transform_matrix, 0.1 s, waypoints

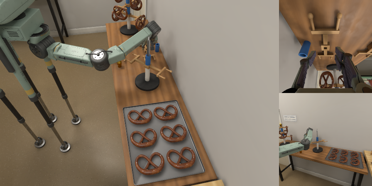R 812 288 79, -16 52 -84, -96 -29 0, 58. Base. Camera 895 -870 871, -8 66 -74, 99 12 0
matrix: 0.244 -0.957 -0.157 0.812 -0.803 -0.290 0.520 0.288 -0.543 -0.001 -0.840 0.079; gripper: 0.058
base: 0.000 0.000 0.000

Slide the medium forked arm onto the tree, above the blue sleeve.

matrix: 0.239 -0.960 -0.148 0.809 -0.800 -0.281 0.529 0.308 -0.550 -0.008 -0.835 0.049
